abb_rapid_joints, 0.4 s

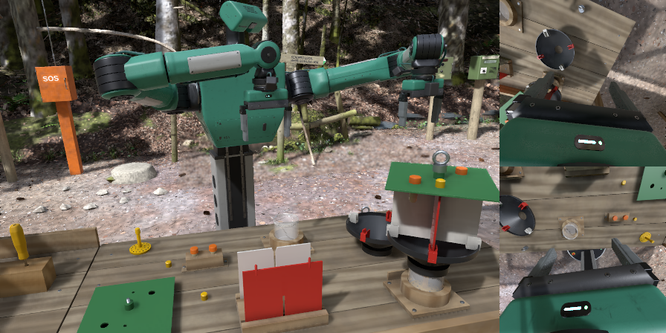R joints 103 26 -86 110 -76 95 -94, 486 -43 1174, 0 0 -100, -2 -100 0, 110. L joints 118 69 -106 104 102 -98 34, 533 430 1176, 0 0 -100, 0 100 0, 110. Torso joints 700. Base. Camera 1353 -361 1368, -91 28 -29, 30 95 -4
T_ROB_R: MoveAbsJ [103.2,26.4,-85.9,109.9,-75.6,95.3,-94.3], vmax, fine, tool0;
T_ROB_R: g_MoveTo 110.0;
T_ROB_L: MoveAbsJ [118.4,69.1,-106.1,103.7,102.1,-97.8,34.0], vmax, fine, tool0;
T_ROB_L: g_MoveTo 110.0;
Set_torso [700.4];
Set_base [0.0,0.0,0.0];

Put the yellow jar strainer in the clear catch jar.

T_ROB_R: MoveAbsJ [99.3,38.5,-88.2,122.9,-79.9,92.5,-91.6], vmax, fine, tool0;
T_ROB_L: MoveAbsJ [118.3,69.1,-106.1,103.6,102.1,-97.8,33.9], vmax, fine, tool0;
